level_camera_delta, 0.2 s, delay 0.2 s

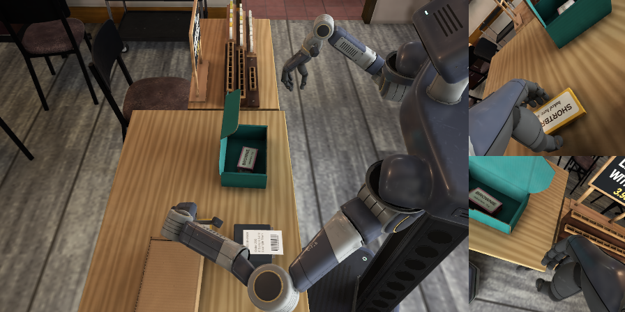R 233 868 1080, 22 96 -18, -95 26 18, 24, tips 15 27 124, 21 66 125, 4 66 126, -13 67 122, -28 69 109. L -131 1024 578, 1 100 0, 3 0 -100, 68, tips 15 -5 124, 21 -89 126, 4 -88 125, -12 -89 121, -28 -91 108. Base. Camera 1843, 0 76 65, 100 0 0

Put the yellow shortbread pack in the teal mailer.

R500500500500500500501t500500500i500500500m500500500r500500500l500500500 L500502500500500500491t500495500i500504500m500505500r500505500l500508501 B500500500
